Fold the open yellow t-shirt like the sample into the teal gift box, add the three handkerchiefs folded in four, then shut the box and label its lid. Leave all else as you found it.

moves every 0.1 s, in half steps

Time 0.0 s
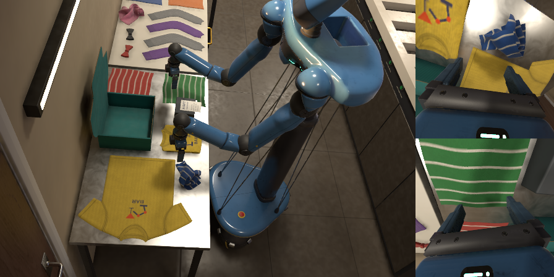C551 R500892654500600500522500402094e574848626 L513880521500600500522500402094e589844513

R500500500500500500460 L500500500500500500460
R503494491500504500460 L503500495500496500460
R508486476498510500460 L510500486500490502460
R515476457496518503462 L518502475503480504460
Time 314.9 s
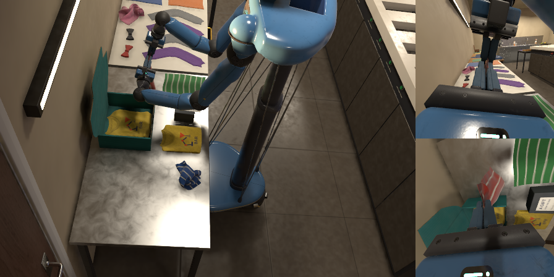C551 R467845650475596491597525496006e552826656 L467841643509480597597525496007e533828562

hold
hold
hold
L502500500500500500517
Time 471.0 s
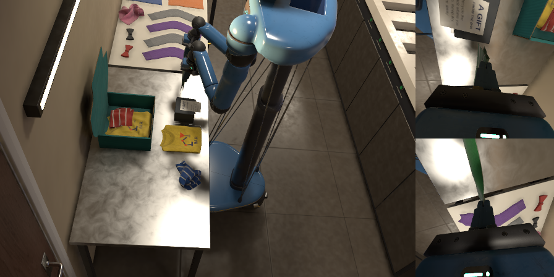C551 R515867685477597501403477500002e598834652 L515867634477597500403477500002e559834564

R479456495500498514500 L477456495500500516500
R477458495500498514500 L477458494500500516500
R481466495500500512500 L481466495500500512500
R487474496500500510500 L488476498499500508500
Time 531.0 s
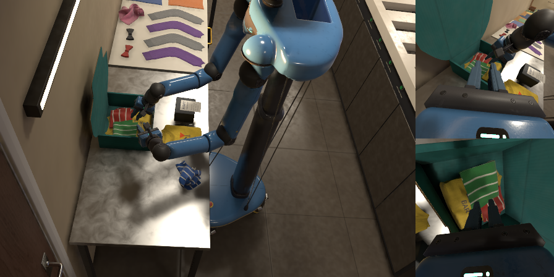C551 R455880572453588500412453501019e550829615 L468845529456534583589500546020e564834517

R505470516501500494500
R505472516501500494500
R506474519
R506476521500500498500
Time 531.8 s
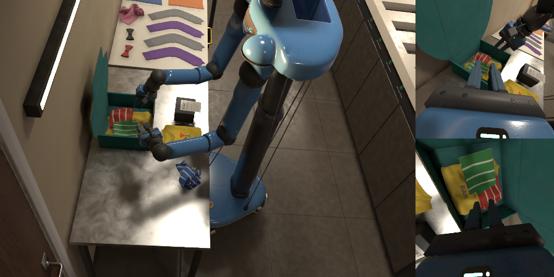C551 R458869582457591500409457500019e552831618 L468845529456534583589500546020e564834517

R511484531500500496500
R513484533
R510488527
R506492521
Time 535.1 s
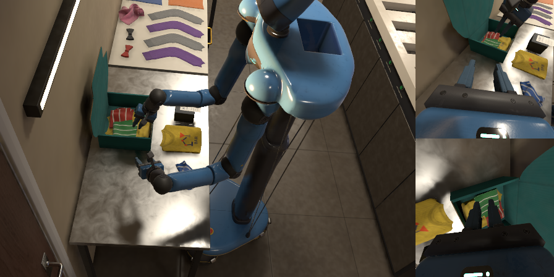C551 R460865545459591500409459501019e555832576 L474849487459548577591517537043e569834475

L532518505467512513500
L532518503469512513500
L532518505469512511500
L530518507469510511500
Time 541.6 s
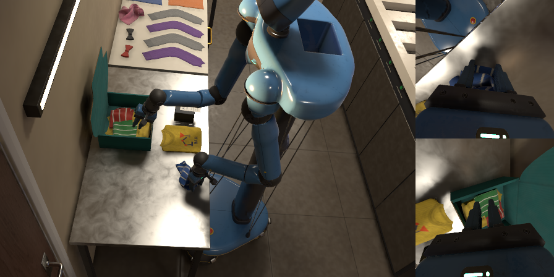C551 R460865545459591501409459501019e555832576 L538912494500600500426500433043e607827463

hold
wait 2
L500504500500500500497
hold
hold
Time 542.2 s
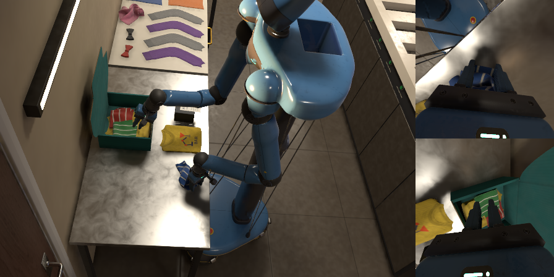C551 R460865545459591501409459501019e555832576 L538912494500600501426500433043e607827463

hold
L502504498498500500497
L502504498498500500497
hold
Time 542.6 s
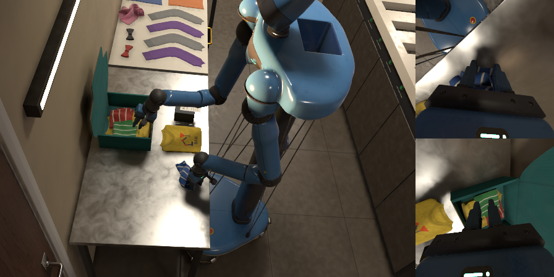C551 R460865545459591501409459501019e555832576 L538912494500600500426500433038e607827463

L500504498500500500497
hold
L500504498500500500497
hold
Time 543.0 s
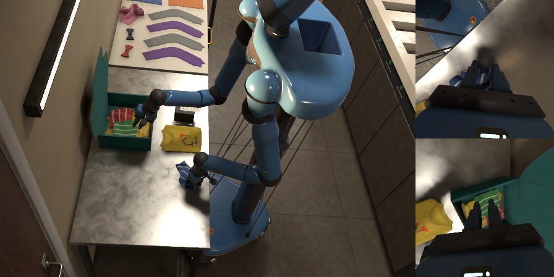C551 R461865545459591501409459501019e555832576 L538912494500600501426500433032e607827463

L502504498498500500497
hold
L502504498500500498497
hold
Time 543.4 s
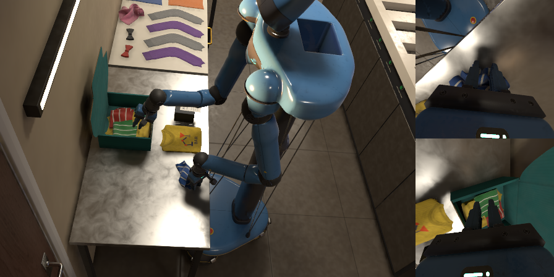C551 R460865545459591501409459501019e555832576 L538912494500600501426501433026e607827463

L502504498498500500497
hold
L502504498500500500497
hold
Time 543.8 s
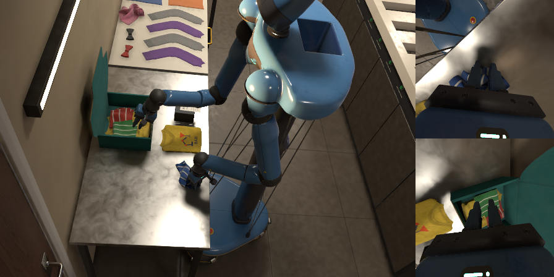C551 R460865545459591501409459501019e555832576 L538912494500600501426500433021e607827463

L500504498500500500497
hold
L502504498498500498497
hold
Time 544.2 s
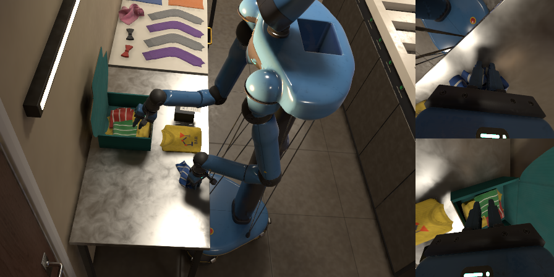C551 R461865545459591501409459501019e555832576 L538912494500600500426500433015e607828463

L502504498500500500497
hold
L502504498500500500497
hold
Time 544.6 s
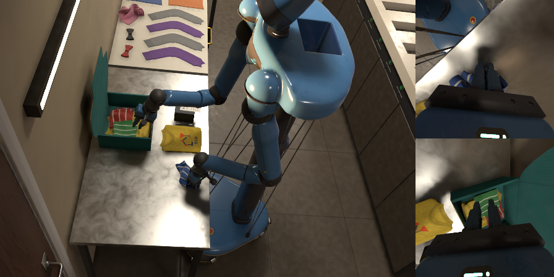C551 R460865545459591501409459501019e555832576 L538912494500600501426500433010e607827463

L502504498498500500497
hold
L500504498500500498497
hold
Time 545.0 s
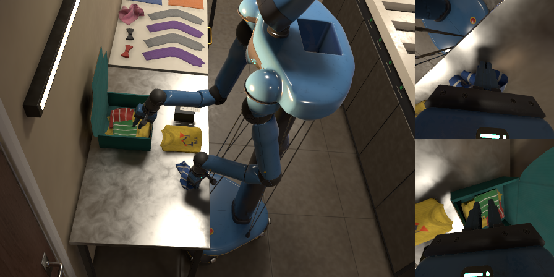C551 R460865545459591501409459501019e555832576 L538912494500600501426500433002e607827463

hold
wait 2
L502504500498500500506
hold
hold
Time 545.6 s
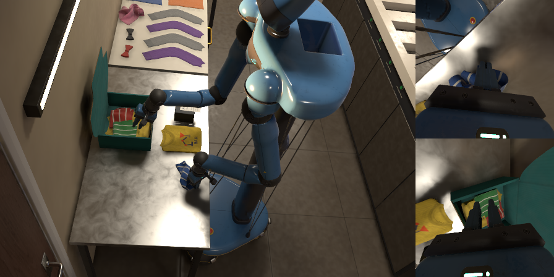C551 R460865545459591501409459501019e555832576 L538912494500600500426500433003e607828463

hold
hold
hold
R502498502496500500511 L501494494500500500492
R502496502490500499500 L497482490
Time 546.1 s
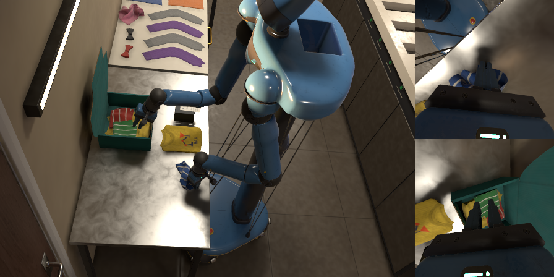C551 R461865545459591499409459502019e555832576 L538911493500600500426500433002e607827463

R504494502484502499500 L493466485
R508492501480502498500 L489456483
R510492497476502498500 L483454485500506504500
R510494495476502498500 L479456486499510508500
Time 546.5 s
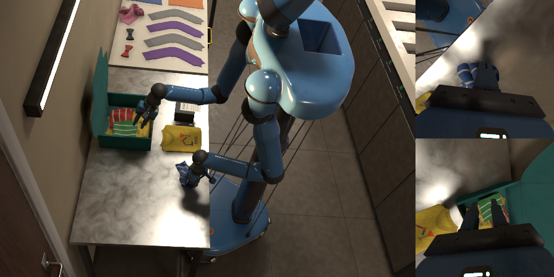C551 R462863545461591485408462510030e557833579 L535902490498600500424498435002e610827466

R511494493478502500500 L475458488499512510500
R513494491476502498500 L471458488497514510500
R515494491476502498500 L469458489497514508500
R515494491476502498500 L467458491499514508500
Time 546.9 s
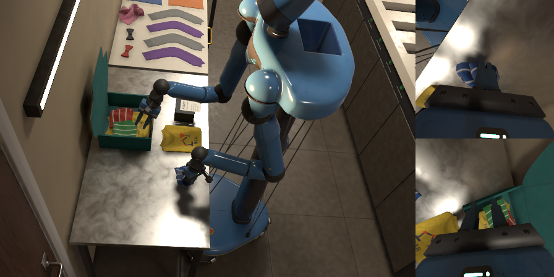C551 R465862543461587469408465518030e561833581 L528893487491600500418493444002e611827468

R515496491476502498500 L467458491499512510500
R515496491478502498500 L464458493499512510500
R515498493480502498500 L466458493497514510500
R515498493480500498500 L467458491497514510500
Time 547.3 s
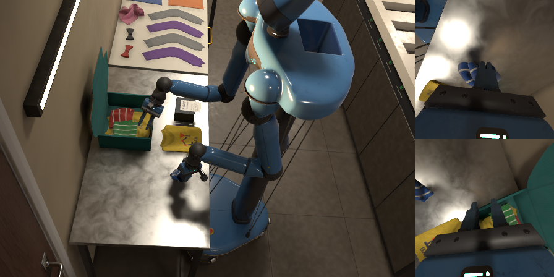C551 R468861541462581456408470524030e566834583 L521883486483599500413485453002e609828471

R513498493482500500500 L467458491497512510500
R515498491482502498500 L467458491495512510500
R513498493482502498500 L464458493495514510500
R513498493484502499500 L466460493497514510500
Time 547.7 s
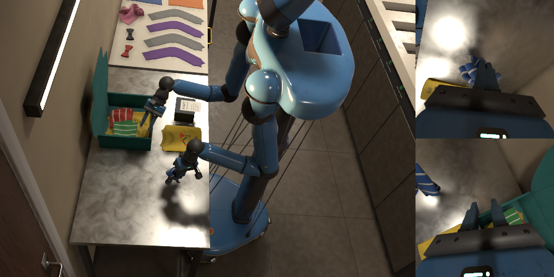C551 R471861540462575446408475529030e570834584 L513874484476597499410478462002e606829473

R515498493484500499500 L464460493497512510500
R515498493482500498500 L464460493495512510500
R515500493482502498500 L464458493495514510500
R513498493482502500500 L464458495497514510500
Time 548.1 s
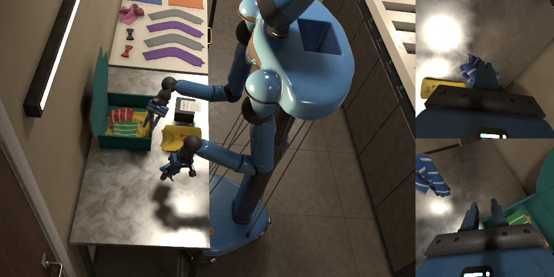C551 R475861538462568437408480533030e574835585 L505865482469595500409470472002e601831475

R513498493482502500500 L466458495497512510500
R515498493482502498500 L466460495495512510500
R515498491484500499500 L464458495495512510500
R513498493484500499500 L466458495497512510500
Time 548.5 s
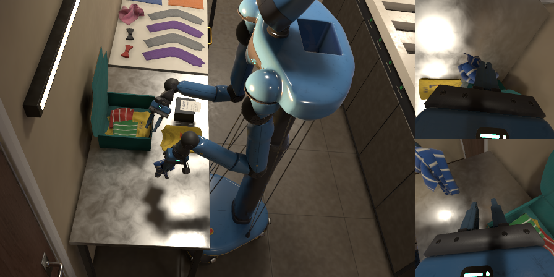C551 R478860536462559429408485536030e578835586 L498856481462593500409463482002e594833476

R513500493486502499500 L466458497497510510500
R513500493488502499500 L466458497497506510500
R515500491488500499500 L466456497497506510500
R515502491488500499500 L466456497495506510500
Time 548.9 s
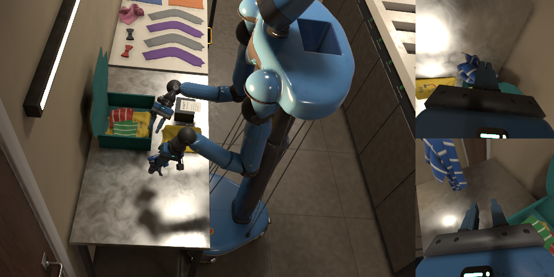C551 R481860535462552424408489538030e582834586 L490846480456590500411456488002e586834477

R513502491488502499500 L466458495495506510500
R513502489488502499500 L466458495497506508500
R515504489488500499500 L468456497497506508500
R513504489488500499500 L468456497497506510500
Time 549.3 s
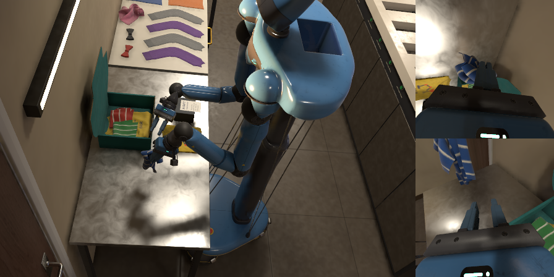C551 R483861532462545419408494540030e585834586 L483837479450587500414450493002e577835477

R513504489488502499500 L468456497497506510500
R513504489488502501500 L466456499497506510500
R515504489488500501500 L466456499495506510500
R513504489488500499500 L468458497497506510500
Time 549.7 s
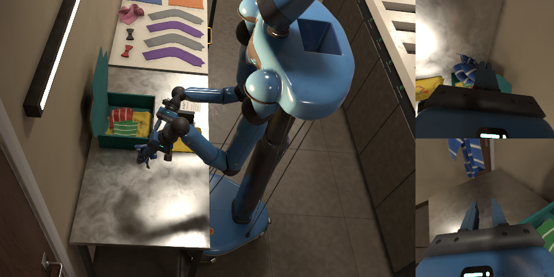C551 R486862530461538416409498541030e588834586 L476827479444583500417444498002e567834478

R511504491490500499500 L476466498497504508500
R507504493494500499500 L482476498498502506500
R504502496496500500500 L490486501
hold
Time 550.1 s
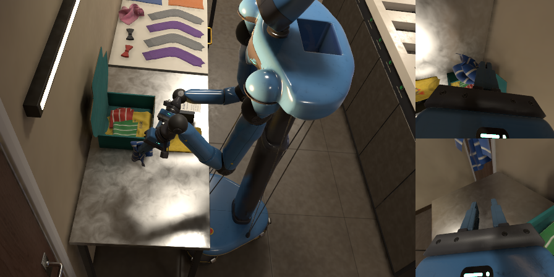C551 R488863529461534414409500541030e589834587 L472823479441581500419441500002e562834478

hold
hold
hold
hold
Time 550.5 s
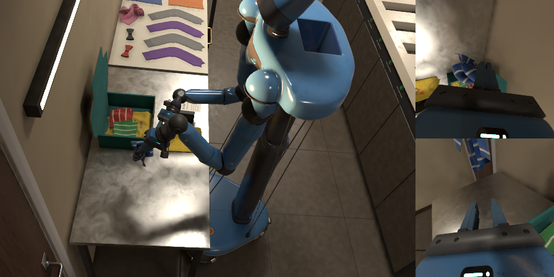C551 R488863529461534414409500541030e589834587 L472823479441581500419441500002e562834478

R500498502 L500500502
hold
hold
hold
hold
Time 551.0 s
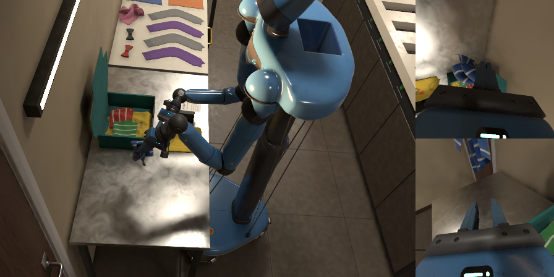C551 R488862529461534414409500541030e589834587 L472823479441581500419441500002e562834478

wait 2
R500500500
hold
R498498498500500500492
R495494494502500502500 L502502500500496500500
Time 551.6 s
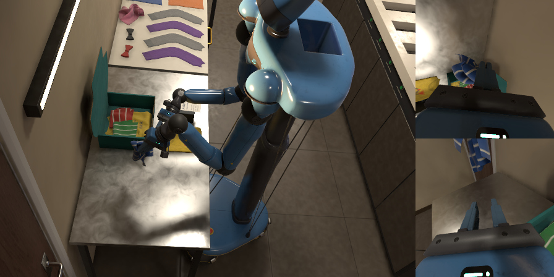C551 R487862529461534414409500541030e589834587 L472823479441581500419441500002e562834478

R491490487504500504500 L504504500500492500500
R488486481503500506492 L506508501500488500500
R484482477503500508500 L506508499500486500500
R484480475503500510500 L506508499500484500500
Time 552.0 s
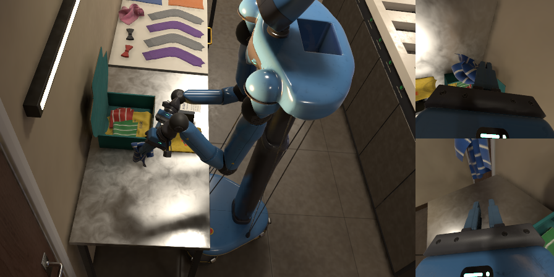C551 R484859524459534415409493541020e587834587 L473825479441581494420441492002e564834478

R484480475505502510500 L506508501500484500500
R484480477505502508500 L506510501500484500500
R482480476505500508500 L506510501500484500500
R482482476505500508500 L508510499500484500500
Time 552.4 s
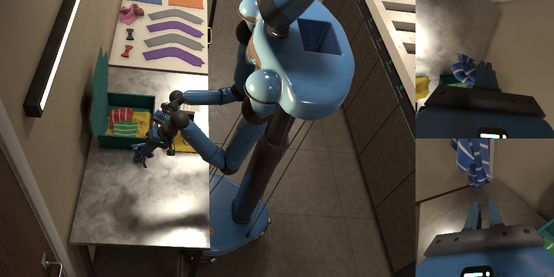C551 R480855519456535417410485541020e584834587 L475827479443581487421441482002e566834479

R484482477503500508500 L508510499500484500500
R484482477503500508500 L506508501500482500500
R484480475505500508500 L506508501500484500500
R482480474505500510500 L508510501500484500500
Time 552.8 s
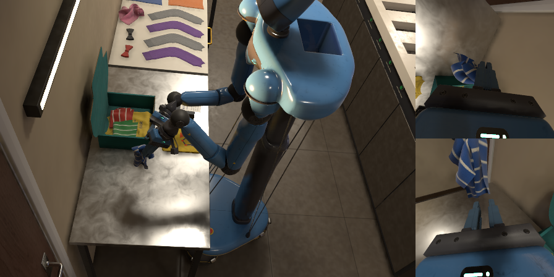C551 R477851513454535418411478541020e580835587 L476829479445581480424441473002e567834479

R486482477503500508500 L508508501500484500500
R487486483503500506500 L506506501500488500500
R493490489502500504500 L502504500500494500500
hold
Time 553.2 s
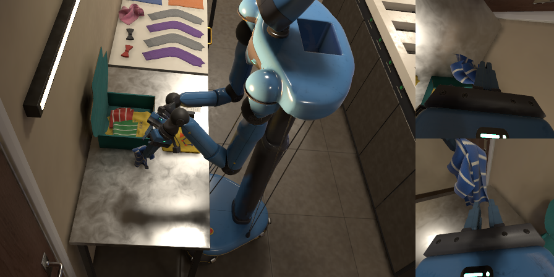C551 R474848510453534419412473540020e577835586 L477830479446581476426441467002e568834479

R500498500 L502500500500498500500
hold
hold
hold
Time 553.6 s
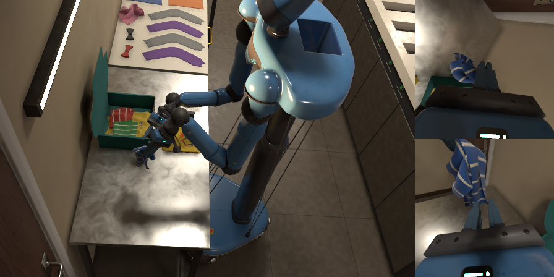C551 R474848510453534419412474540020e577835586 L477830479447581475426441466002e568834479

hold
hold
hold
hold
hold
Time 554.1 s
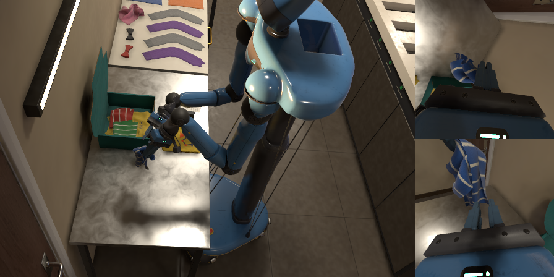C551 R474848510453534419412474540020e577835586 L477830479447581475426441466002e568834479

hold
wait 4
R496504500498496502500
R492510499494492503500
R488516499492488503500
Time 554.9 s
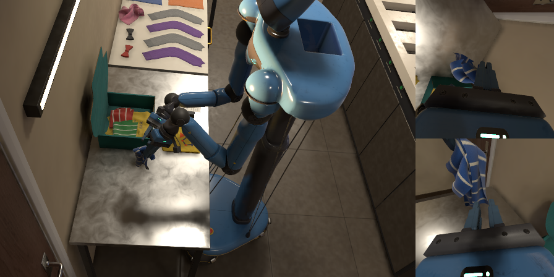C551 R474849510455532417411473538020e575835585 L477830479447581475426441466002e568834479

R486520501490484505500
R486520501487484507500
R486516499485484507500
R488514499486482505500
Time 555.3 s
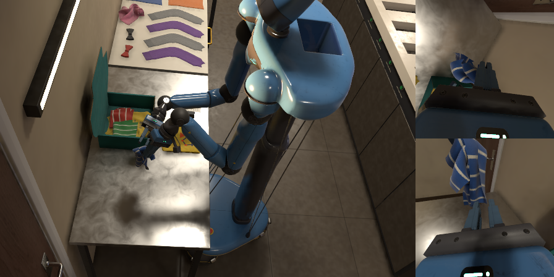C551 R470854510464522409409473530020e569834583 L477830479447581475426441466002e568834479

R490512497488484505500
R491510493492490503500
R489510489496494502500
R489510483
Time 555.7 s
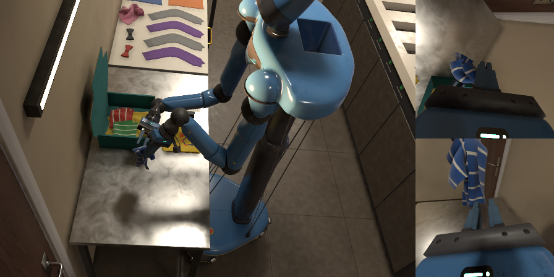C551 R468856508472514405407472523020e561833582 L477830479447581475426441466002e568834479

R492508475
R492506473
R492504475
R492506475
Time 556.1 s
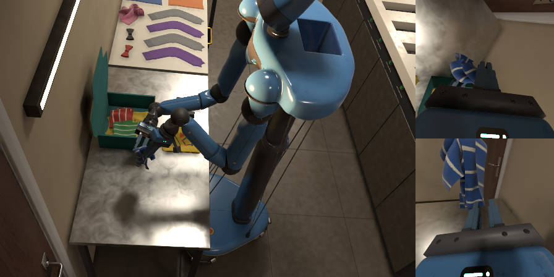C551 R466858503472514405407472523020e558833580 L477830479447581475426441466002e568834479

R494504475
R496502482
R497500486
hold
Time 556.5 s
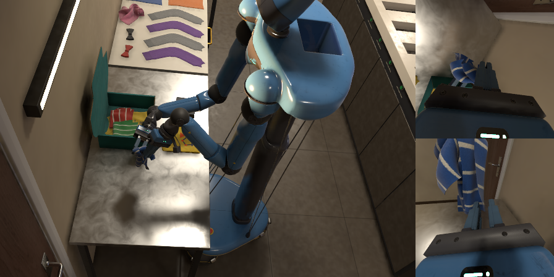C551 R465858498472514405407472523020e555832579 L477830479447581475426441466002e568834479

hold
R500500500
hold
R500498500500500500492
hold
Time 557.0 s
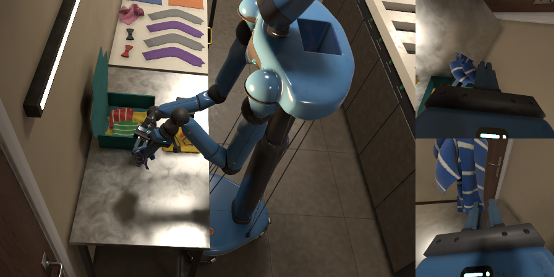C551 R465858498472514405407472523020e555832578 L477830479447581475426441466002e568834479

R500500500
hold
R500500500500500500495
hold
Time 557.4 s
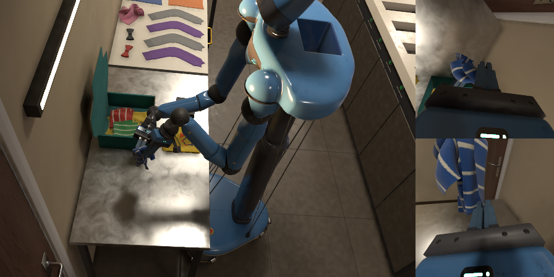C551 R465858498472515405407472523006e555832578 L477830479447581475426441466002e568834479

R500498500500500500497
hold
hold
hold
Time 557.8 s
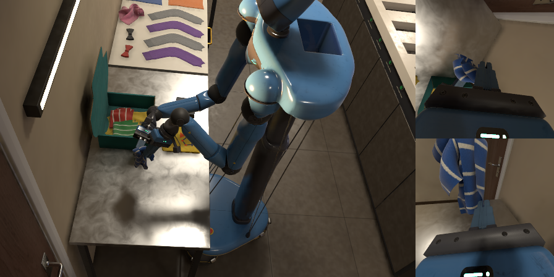C551 R465858498472515405407472523002e555832578 L477830479447581475426441466002e568834479

R500500500500500500497
hold
hold
hold
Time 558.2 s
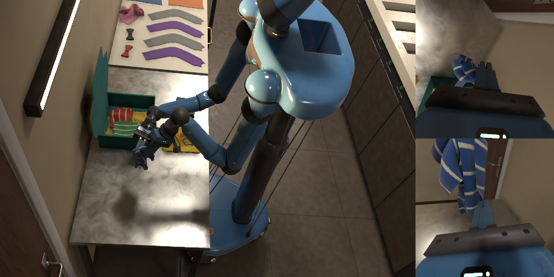C551 R465858498472515405407472523002e555832578 L477830479447581475426441466002e568834479

hold
hold
hold
hold
R498492504504500498500 L500500500502504500500
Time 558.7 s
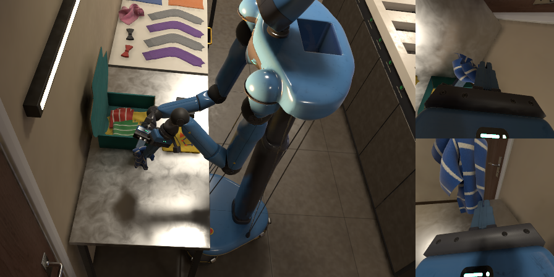C551 R465858498472515405407472523002e555832578 L477830479447581475426441466002e568834479

R493484507506498497500 L500500498502506500500
R489476509511498493500 L500500496500508500500
R487468511515500489500 L501502494500512500500
R489466511517500487500 L501502492500512498500
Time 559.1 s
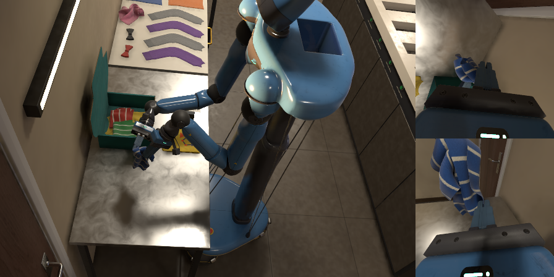C551 R463853500474524406405475521002e554832579 L477831478445581479424442471002e570834479

R493468511517500487500 L501500490500512500500
R495468510517500489500 L499500490500512500500
R497470510517500489500 L499502488500512498500
R497470508517500487500 L501502486500512498500
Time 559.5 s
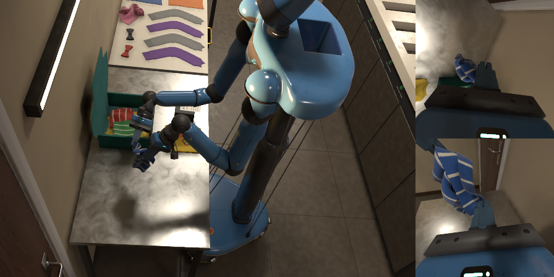C551 R461846502476538411403481518002e552831578 L477831476444582485421442478002e571835478

R500470504517500487500 L501502484500514500500
R504472502517500487500 L500504482500514500500
R508472501519500486500 L500502482500514500500
R512472501521500486500 L500502478500516498500
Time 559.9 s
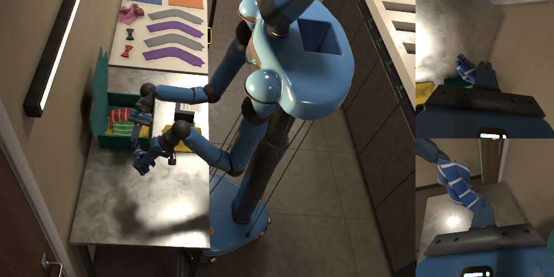C551 R462840503480552417402489516002e547830576 L477832472443582491419443487002e572835477

R514474503521500486500 L500504476500516498500
R518474504521500486500 L500504474500516498500
R520476504521500486500 L500502472500516498500
R518480504517498487500 L500500476498512500500
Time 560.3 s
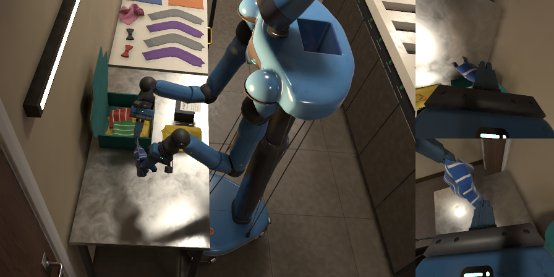C551 R466835504486567427401496515002e542827573 L477833467444583498417444497002e571835477

R514484501511498491500 L502502482498508500500
R508492501506500495500 L501502490500504500500
hold
hold
